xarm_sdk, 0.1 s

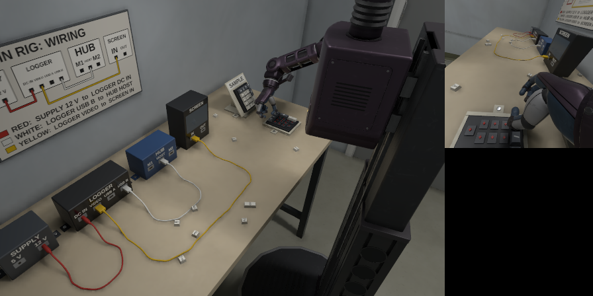R 296 -350 54, -39 26 -88, 57 82 -1, 16, tips 14 19 90, 14 60 91, 6 36 62, -8 33 56, -18 33 50. Base. Camera 74 677 730, 29 -72 -63, -92 -38 0
arm.set_servo_cartesian([295.8, -349.7, 54.2, -179.4, -28.1, 144.7])
arm.set_gripper_position(171)
arm.move_thumb(13.8, 19.2, 90.3)
arm.move_index(14.1, 59.6, 91.3)
arm.move_middle(5.6, 36.4, 62.2)
arm.move_ring(-8.1, 33.4, 55.6)
arm.move_little(-17.7, 33.1, 49.7)
base.move(0.0, 0.0, 0.0)

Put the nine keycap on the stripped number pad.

arm.set_servo_cartesian([338.1, -310.5, 52.9, -180.0, -30.1, 137.0])
arm.set_gripper_position(174)
arm.move_thumb(13.7, 19.4, 90.2)
arm.move_index(14.1, 59.9, 91.4)
arm.move_middle(5.6, 36.4, 62.3)
arm.move_ring(-8.2, 33.4, 55.7)
arm.move_little(-17.5, 33.1, 49.7)
base.move(0.1, 0.1, 0.0)
